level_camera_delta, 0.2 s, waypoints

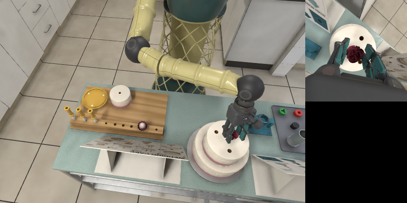R 320 724 303, 6 96 -29, -98 0 -20, 46. Camera 991, 0 84 54, 100 1 0

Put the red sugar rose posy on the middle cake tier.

R501507499500500500496
